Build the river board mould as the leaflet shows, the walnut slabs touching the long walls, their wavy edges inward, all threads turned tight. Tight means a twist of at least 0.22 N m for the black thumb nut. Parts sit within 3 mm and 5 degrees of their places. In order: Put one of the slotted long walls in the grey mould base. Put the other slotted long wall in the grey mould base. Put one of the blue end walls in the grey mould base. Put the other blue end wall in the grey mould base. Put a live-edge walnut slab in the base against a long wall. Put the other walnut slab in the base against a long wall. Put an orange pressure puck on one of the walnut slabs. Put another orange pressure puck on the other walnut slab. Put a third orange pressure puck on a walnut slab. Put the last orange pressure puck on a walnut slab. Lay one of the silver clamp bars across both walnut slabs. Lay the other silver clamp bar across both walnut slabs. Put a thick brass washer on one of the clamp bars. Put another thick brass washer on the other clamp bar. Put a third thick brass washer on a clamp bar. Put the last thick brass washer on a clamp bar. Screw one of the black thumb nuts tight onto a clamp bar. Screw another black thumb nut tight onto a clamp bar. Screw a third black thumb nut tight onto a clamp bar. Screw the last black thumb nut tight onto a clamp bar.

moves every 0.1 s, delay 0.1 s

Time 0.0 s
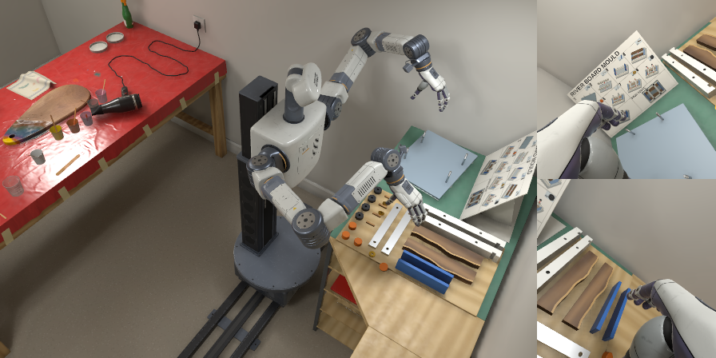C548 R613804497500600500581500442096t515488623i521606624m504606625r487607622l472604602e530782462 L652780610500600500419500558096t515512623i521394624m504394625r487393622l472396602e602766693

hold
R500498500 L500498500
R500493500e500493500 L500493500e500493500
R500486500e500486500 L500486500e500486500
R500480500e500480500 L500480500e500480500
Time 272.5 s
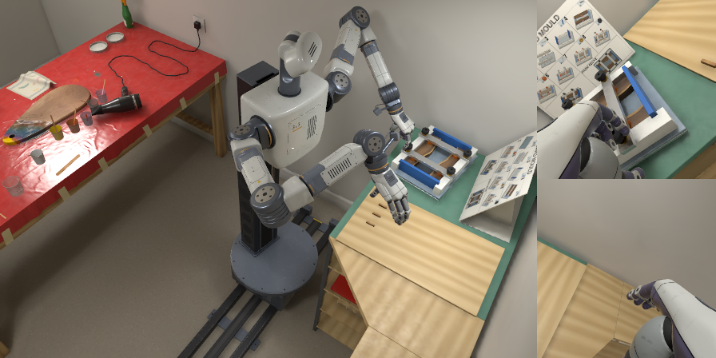C548 R588769474500600500568500427096t515488623i521606624m504606625r487607622l472604602e501746456 L637837616500600499428500569029t515483624i517422626m506456573r490460563l479461558e585740691

L525502510r500500502l500500501
L527502501i497492501r500500502
L522502491i497488502
L514502484i498486502
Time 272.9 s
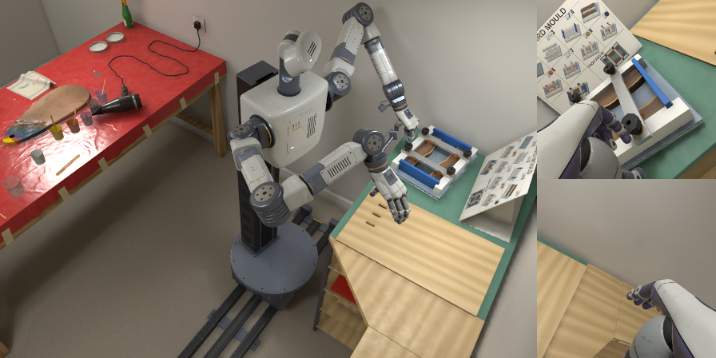C548 R588768474500600500568500427096t515488623i521606624m504606625r487607622l472604602e501746456 L644837621500600500427500569023t515483624i516434623m506456574r490460565l479461559e590736688

L503501482i499488501
L493499483
L484499489i501501500
L480500495i501505500
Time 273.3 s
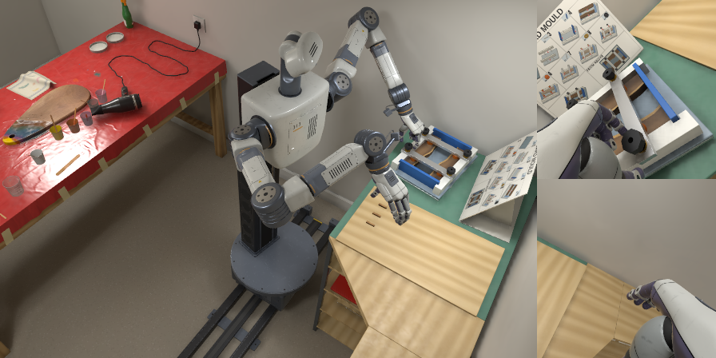C548 R589769474500600500568500427096t515488623i521606624m504606625r487607622l472604602e501746456 L646838614500600500427500569030t515483624i514419625m506456574r490460566l479461559e594740688

L480501502
L481501508i501509500e483500505
L488501515i501511500e484492504
L497501519i501512499e490489499
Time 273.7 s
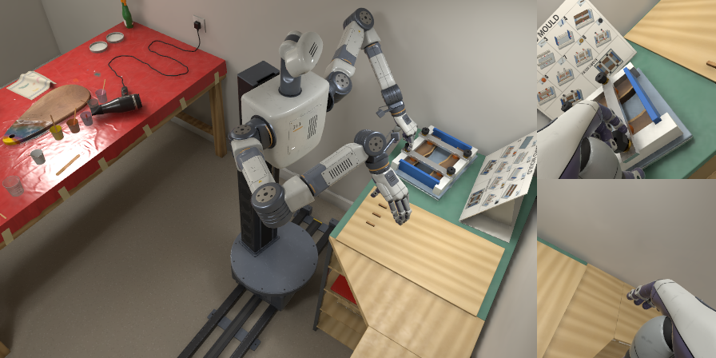C548 R589769474500600500568500427096t515488623i521606624m504606625r487607622l472604602e501746456 L639838613500600500427500569032t515483624i515416626m506456574r490460566l479461559e588742690

L509501519i500510499e499485496
L518501515e507486493
L524501508i498499500e515491491
L525502500i497493501e518497492
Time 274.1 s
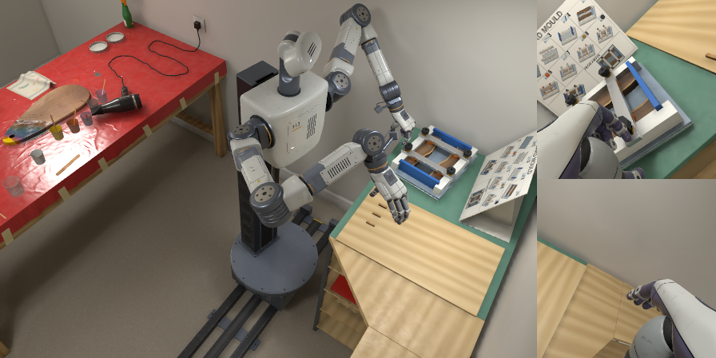C548 R588768474500600500568500427096t515488623i521606624m504606625r487607622l472604602e501746456 L640837620500600500427500569023t515483624i517434624m506456574r490460566l479461559e587737689

L520502492i497489502e518504494
L513501485i498485502e515509496
L503501482i499486501e509513500
L493500482i500490500e502515504
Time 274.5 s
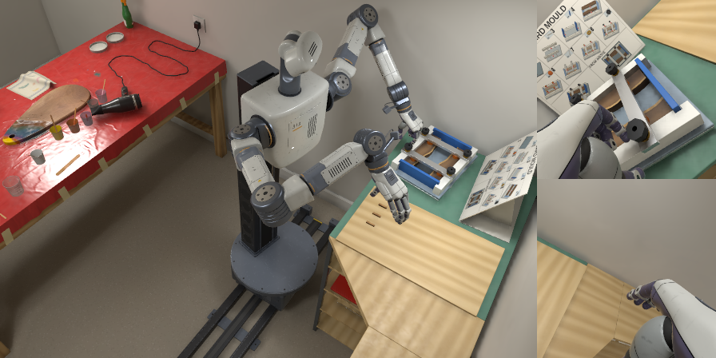C548 R589769474500600500568500427096t515488623i521606624m504606625r487607622l472604602e501746456 L648838619500600500427500568026t515483624i514429625m506456574r490460566l479461559e593737687

L484499487i500495500
L480499494i501501500
L480500503i501504500
L482501508i501507500
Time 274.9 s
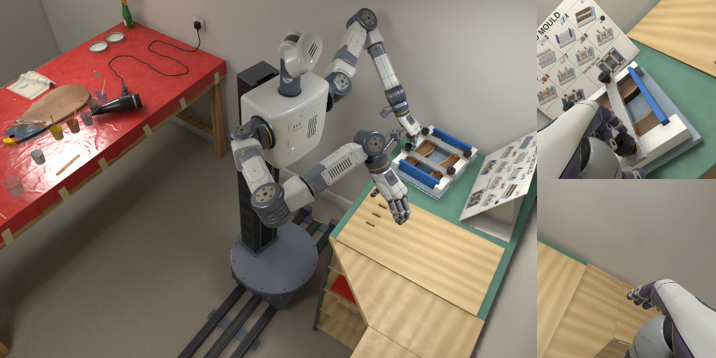C548 R588769474500600500568500427096t515488623i521606624m504606625r487607622l472604602e501746456 L643838613500600500427500569032t515483624i514416625m506456574r490460566l479461559e592742689

L489501514i501510500
L497501518i500512500
L508501519i499511500
L518501517i498507500
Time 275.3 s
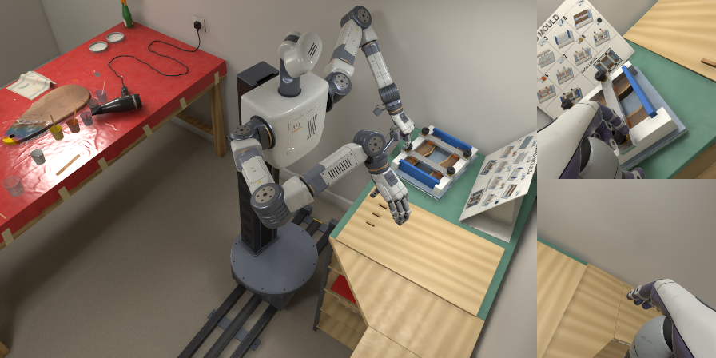C548 R588769473500600500568500427096t515488623i521606624m504606625r487607622l472604602e501746456 L637838616500600499428500569029t515483624i517422626m506456574r490460566l479461559e587739690

L525502510i498501500
L526502501i498495500
L521502491i498490501
L514501485i498486502
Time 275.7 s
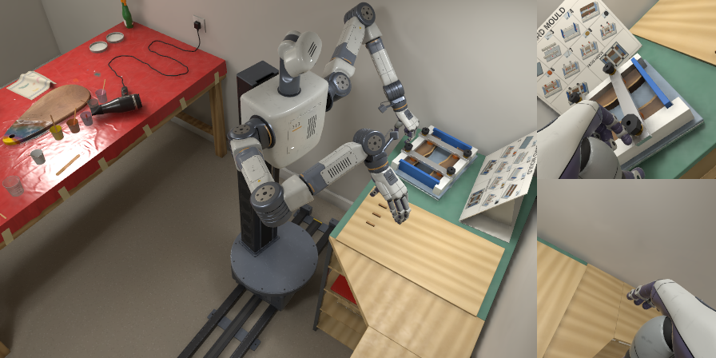C548 R588769474500600500568500427096t515488623i521606624m504606625r487607622l472604602e501746456 L644838621500600500427500569021t515483624i516437624m506456574r490460566l479461559e591735687

L503501481i498486501
L493500482i499489500
L484499487i500494500
L480499494i501498500
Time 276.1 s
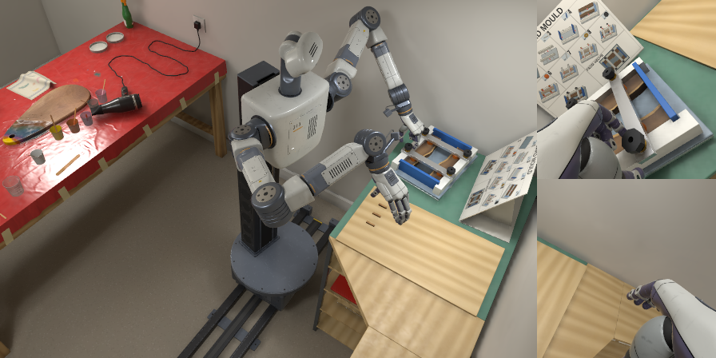C548 R589769474500600500568500427096t515488623i521606624m504606625r487607622l472604602e501746456 L647838614500600500427500569030t515483624i513421625m506456574r490460566l479461559e595739687

L479500501i502502500
L482501508i502505500
L489501514i501509500
L497501518i500511500
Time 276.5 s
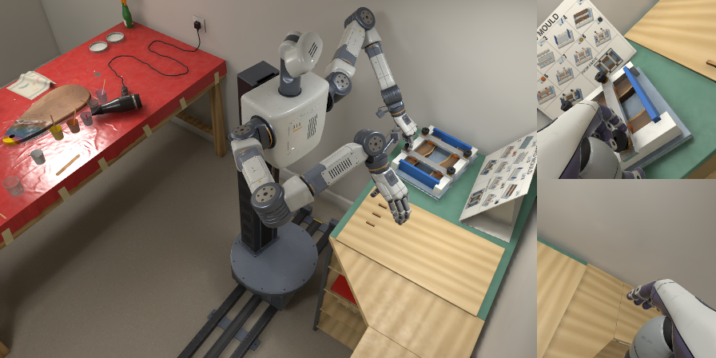C548 R589769474500600500568500427096t515488623i521606624m504606625r487607622l472604602e501746456 L639838614500600500427500569033t515483624i515414625m506456574r490460566l479461559e590741689

L508501519i499512500
L519501517i498510500
L526502511i498503500
L527503502i497495500
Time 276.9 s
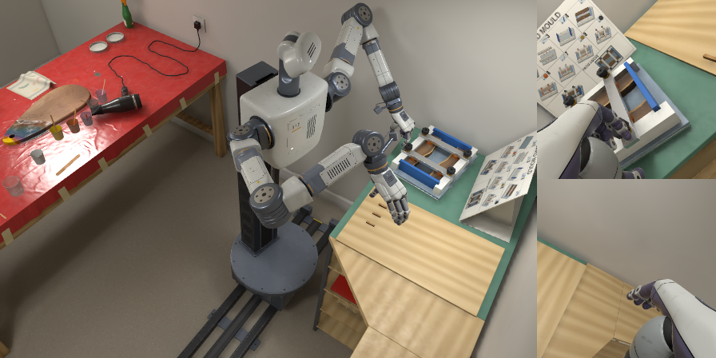C548 R588769474500600500568500427096t515488623i521606624m504606625r487607622l472604602e501746456 L639838619500600500428500569024t515483624i517432625m506456574r490460566l479461559e588736688

L522502492i496489501
L514501485i496485502
L503500481i498486501
L495500483i499490500
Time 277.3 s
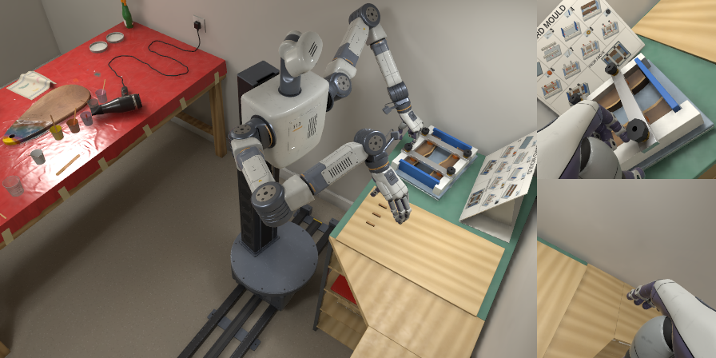C548 R589769474500600500568500427096t515488623i521606624m504606625r487607622l472604602e501746456 L648838618500600500427500568026t515483624i514428625m506456574r490460566l479461559e595735685

L493500489i500495500
Li501502500
Li502504500
L501500500i501505500
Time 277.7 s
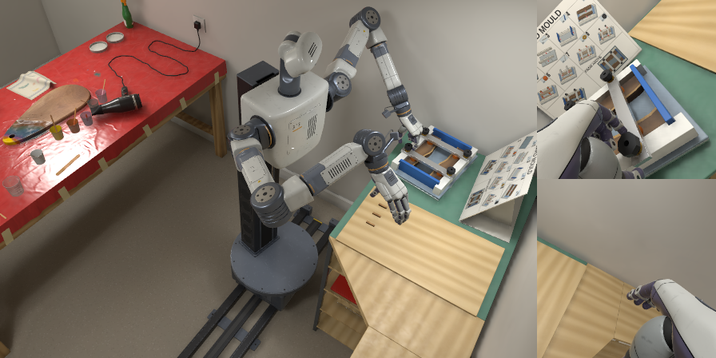C548 R588769474500600500568500427096t515488623i521606624m504606625r487607622l472604602e501746456 L646838614500600500427500569031t515483624i514419625m506456574r490460566l479461559e595739686

L499500500i501505500
L490500498500498500500i501505500
L482500497500497500500
L478500501500496500500i501506500
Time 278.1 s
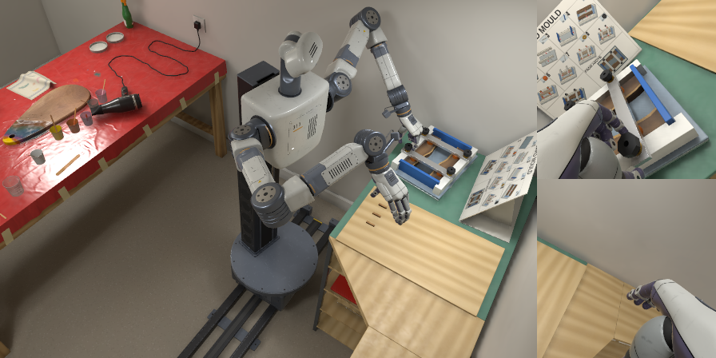C548 R589769474500600500568500427096t515488623i521606624m504606625r487607622l472604602e501746456 L645838613500600500427500568030t515483624i514420625m506456574r490460566l479461559e595740687

L480500507500495500500i501509499
L487500513500495500500i500511499
L495500516500495500500i500510499
L506501517501495500500
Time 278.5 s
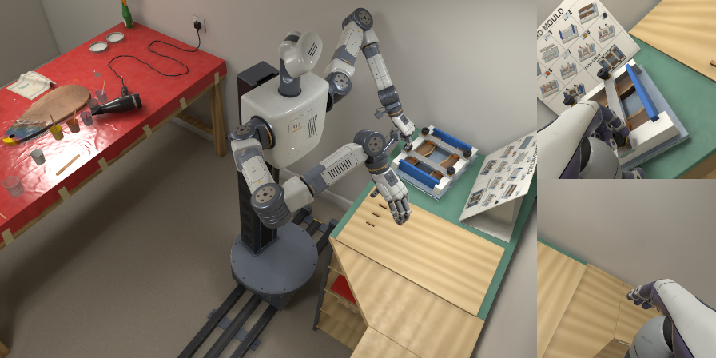C548 R588769474500600500568500427096t515488623i521606624m504606625r487607622l472604602e501746456 L637838614500600500423501564028t515483624i516424625m506456574r490460566l479461559e588742690

L514501515501494500500i498501500
L520501509500494501500i498497500e504501500
L522501503500495501500i498493501
L521501495500495500500i498489502
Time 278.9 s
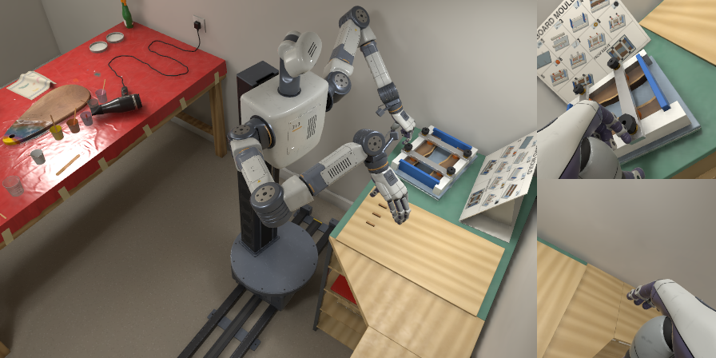C548 R588769474500600500568500427096t515488623i521606624m504606625r487607622l472604602e501746456 L641838620500600500418500558022t515483624i516435624m506456574r490460566l479461559e586741691

L515501488500495500500i498486502
L506501482500496500500i499486501
L497500481500496500500i500491500
L488500484500495500500i500497500
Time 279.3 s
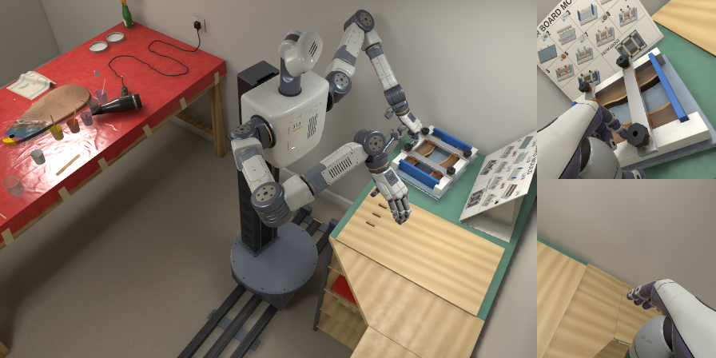C548 R589769474500600500568500427096t515488623i521606624m504606625r487607622l472604602e501746456 L647839616500600500415500552028t515483624i514423625m506456574r490460566l479461559e591745690

L482500488500495500500i501502500
L480500494500495500500i501505500
L480500500500496500500i501508500
L484500508501496500500i501510500
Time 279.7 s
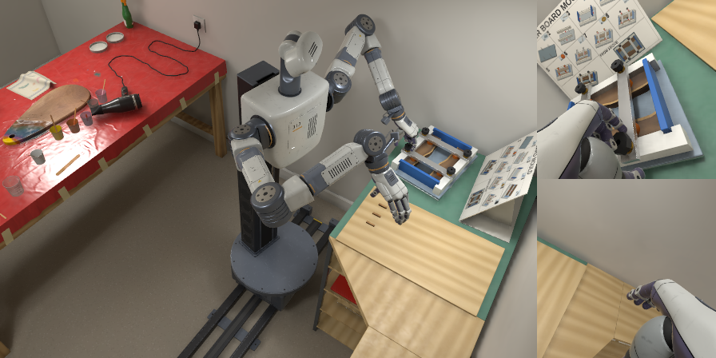C548 R589769474500600500568500427096t515488623i521606624m504606625r487607622l472604602e501746456 L641838611500600500411500546032t515483624i514416625m506456574r490460566l479461559e592750691

L490501514501495500500i500512500
L500501518500494500500i499510499
L509501519500494500500i499506499
L517501516500495500500i498500500
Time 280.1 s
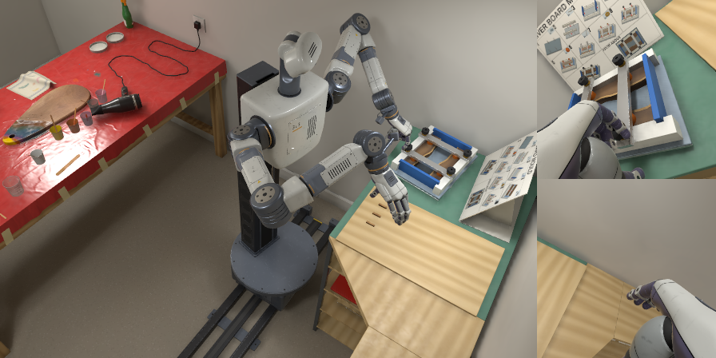C548 R588769474500600500568500427096t515488623i521606624m504606625r487607622l472604602e501746456 L636838614500600500409500541026t515483624i516429625m506456574r490460566l479461559e587749692

L521502512501495500500i498495501
L514502512i497489501
L505501510i498487501
L507501505i499488501
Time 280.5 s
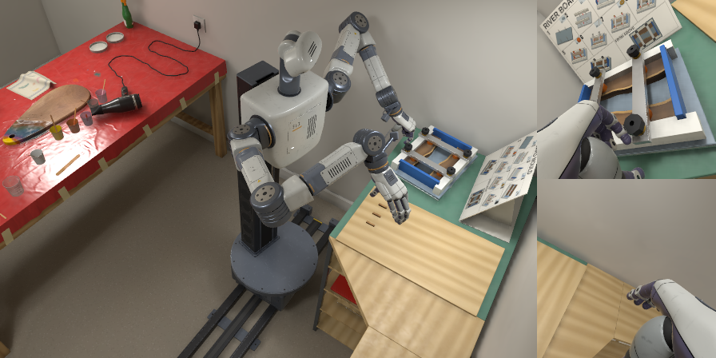C548 R588769474500600500568500427096t515488623i521606624m504606625r487607622l472604602e501746456 L642838620500600500406500535023t515483624i515433624m506456574r490460566l479461559e586748692

L514500497i500497500
L517500488i501500500
L515500483
L507500480
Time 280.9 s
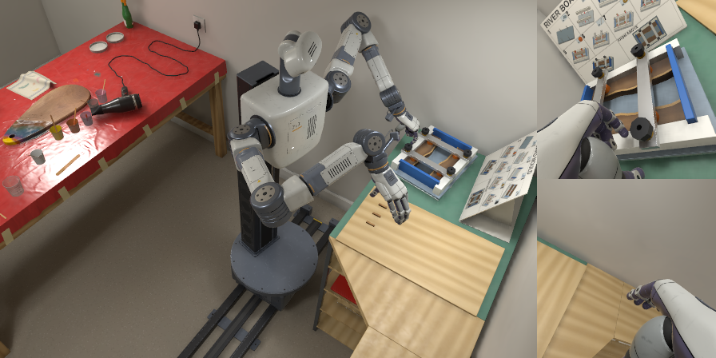C548 R588769474500600500568500427096t515488623i521606624m504606625r487607622l472604602e501746456 L646839619500600500406500535028t515483624i514423625m506456574r490460566l479461559e590748691

L501500480
L498500487
L499500495
hold
